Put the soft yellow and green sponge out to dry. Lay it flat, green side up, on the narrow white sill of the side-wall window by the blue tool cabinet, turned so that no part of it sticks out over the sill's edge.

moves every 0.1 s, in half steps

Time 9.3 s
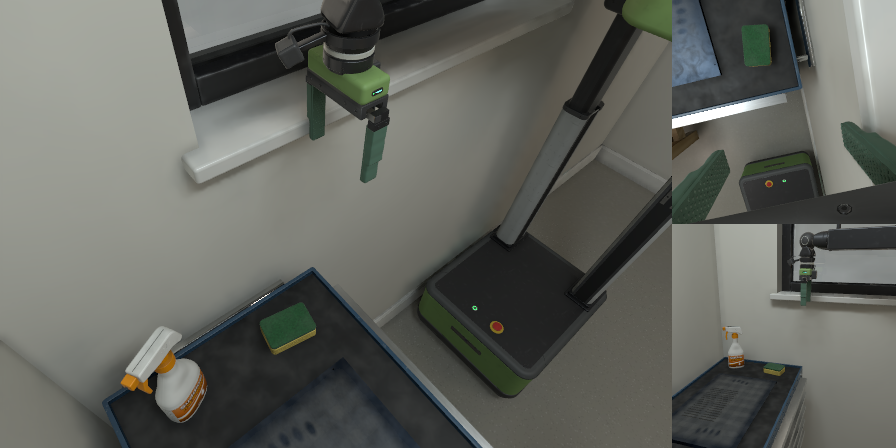C549 R507606377500600500435500576110e530539388

R500500500500500500488
R492500488494502507500
R482496471484506519500
R473492455475508529500
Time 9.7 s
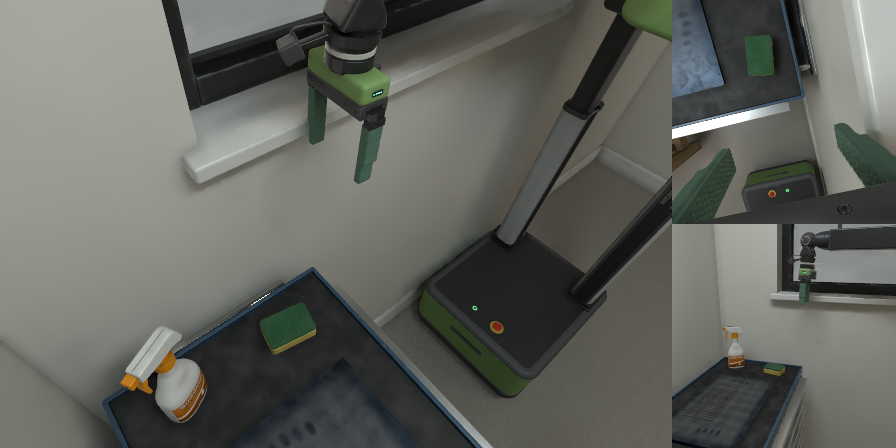C549 R506606375494600495436500577098e531539389

R468484448472510535500
R467476446471510539500
R467468444471510539500
R467462446471510539500
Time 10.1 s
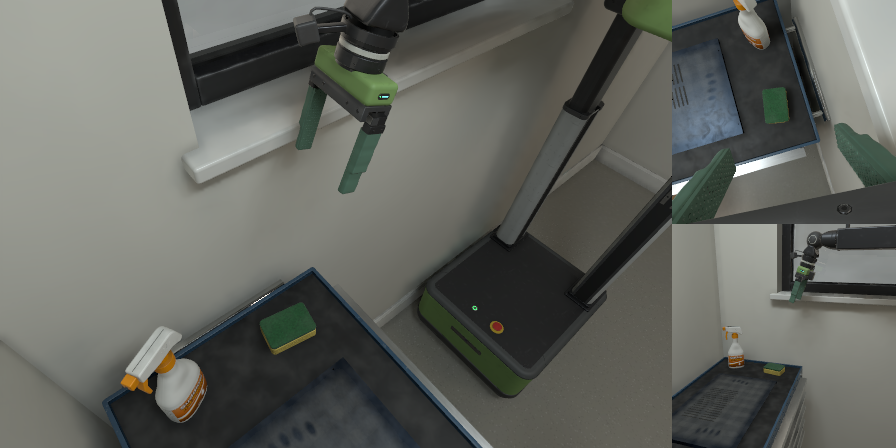C549 R500602365473594480441500581098e540539390

R467454446471510539500
R467446446473508541500
R469440446473508541500
R468432448475510542500
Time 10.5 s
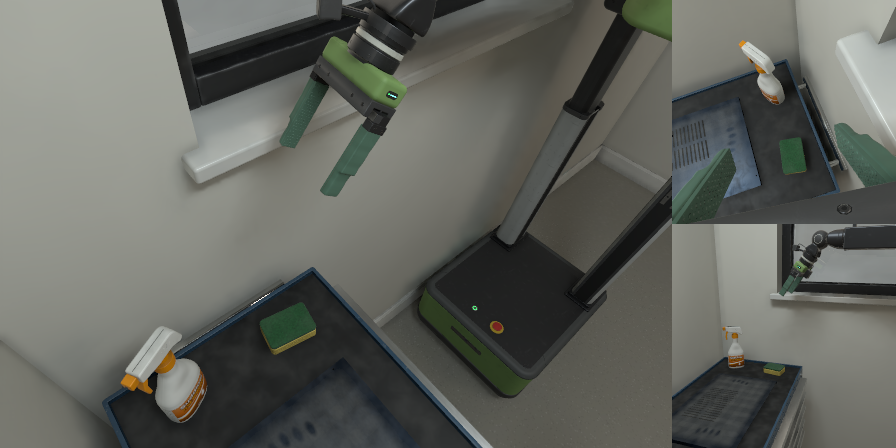C549 R495593356451581468445500584098e548539390

R468428448475510542500
R474438458481508533500
R485460476487504520500
R494482490
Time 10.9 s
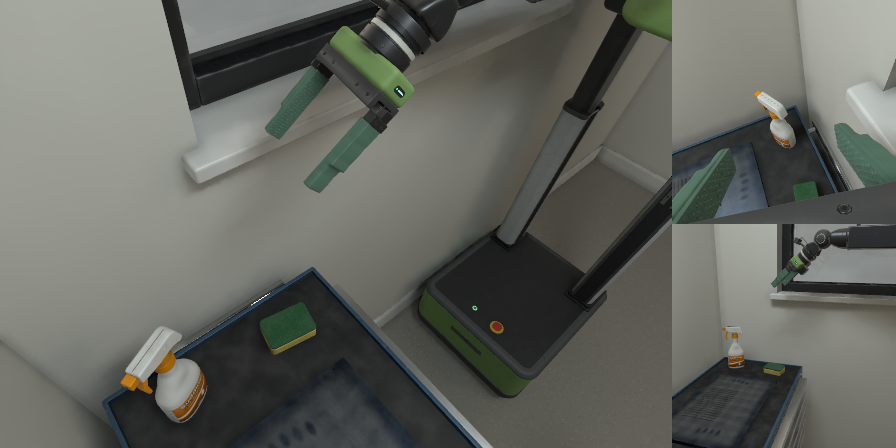C549 R491584350437568463449500586098e555539388

hold
hold
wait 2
R500504500
R500510500e500510500
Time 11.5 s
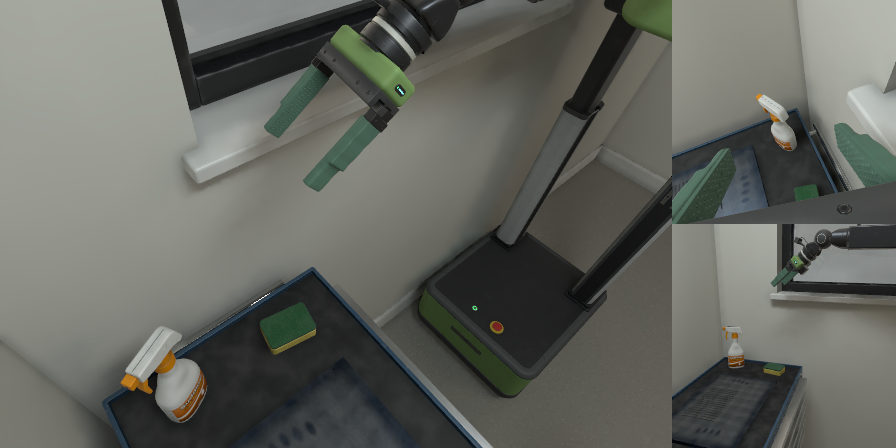C549 R491584350436567462449500586098e555539388

R500518500e500518500
R500526500e500528500
R500536500e502536500
R500544500e500546500
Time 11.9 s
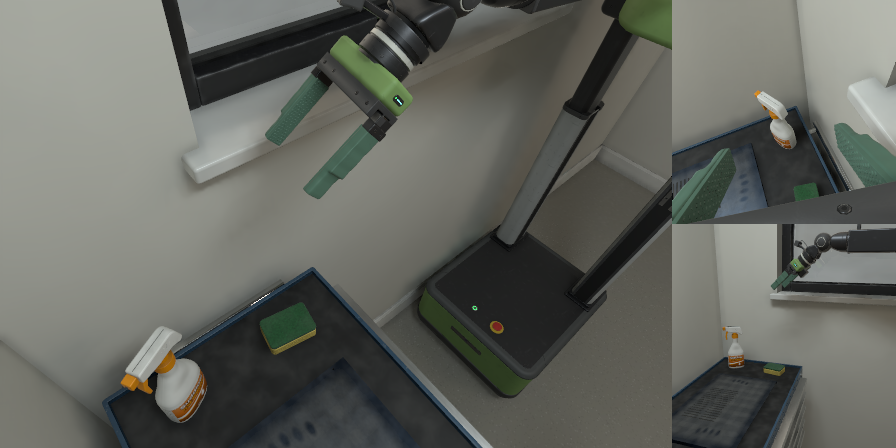C549 R491587350436567462449500586098e555543388

R500552500e500550500
R500560500e498554500
R500566500e495556497
R500568500e495556497
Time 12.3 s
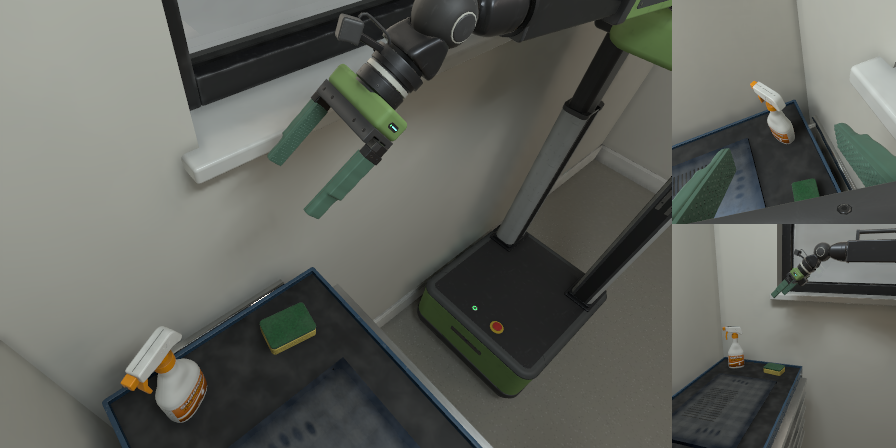C549 R491597350437568462449500586098e555552388

R500566500e497556497
R500564500e498556500
R500564500e498556500
R500562500e498556500
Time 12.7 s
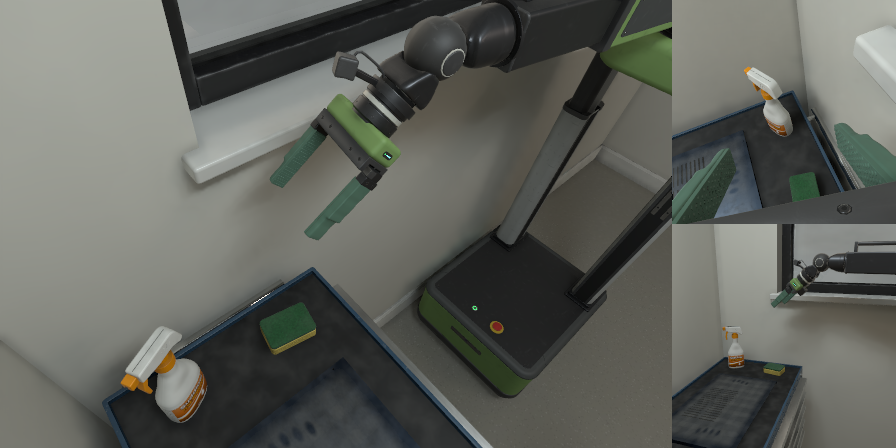C549 R491608350437569463449500586098e554562388

R500564500e498556500
R500564500e498556500
R500564500e498556500
R500564500e498556500
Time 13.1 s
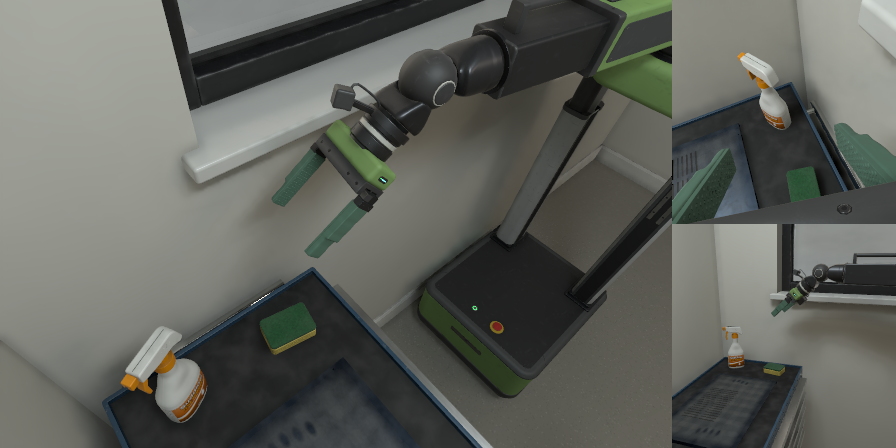C549 R491618350438569463449500586098e554572388

R500564500e498556500
R500560500e500556500
R498560500e500556500
R498562500e500556500
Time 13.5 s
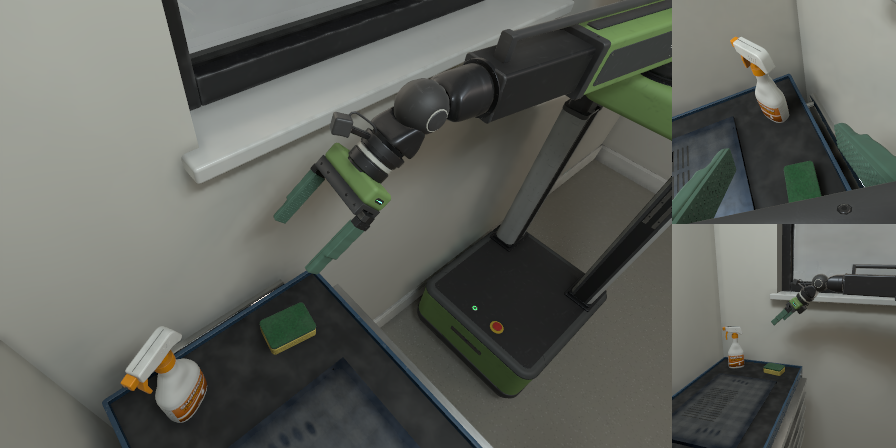C549 R491628350437568463449500586098e554582388

R500564500e498556500
R500564500e498556500
R500564500e498556500
R500560500e500556500
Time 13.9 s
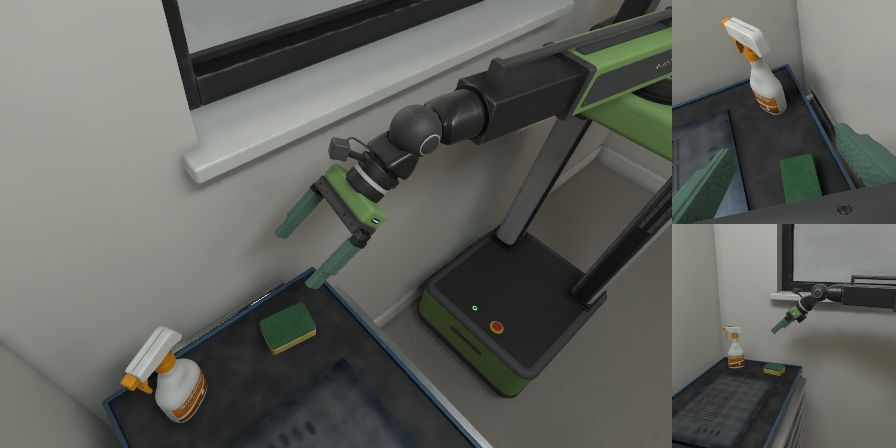C549 R491638350437569463449500586098e554592388

R500560500e500556500
R500564500e498556500
R500564500e498556498
R500564500e498556500
